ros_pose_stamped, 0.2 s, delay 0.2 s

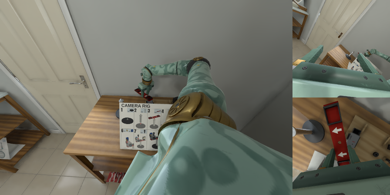R 362 -624 188, 16 -8 -98, -43 -91 0, 39. L 370 249 344, 68 -73 -7, -64 -64 43, 110. Base. Head -63 38. Camera 71 -77 647, 36 -70 -62, -89 -46 0
right_pose: {position: {x: 0.3619, y: -0.6236, z: 0.1884}, orientation: {x: 0.972, y: -0.217, z: 0.087, w: 0.022}}
right_gripper: {position: 0.0394}
left_pose: {position: {x: 0.3700, y: 0.2491, z: 0.3441}, orientation: {x: 0.719, y: -0.138, z: 0.550, w: 0.402}}
left_gripper: {position: 0.1100}
base: {forward: 0.0000, left: 0.0000, turn_left: 0.000}
head: {pan: -1.097, tilt: 0.668}

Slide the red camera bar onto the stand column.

right_pose: {position: {x: 0.4520, y: -0.5857, z: 0.2053}, orientation: {x: 0.995, y: -0.004, z: 0.100, w: -0.002}}
right_gripper: {position: 0.0294}
left_pose: {position: {x: 0.3698, y: 0.2495, z: 0.3440}, orientation: {x: 0.718, y: -0.139, z: 0.550, w: 0.402}}
base: {forward: -0.0002, left: -0.0001, turn_left: 0.000}
head: {pan: -1.095, tilt: 0.668}
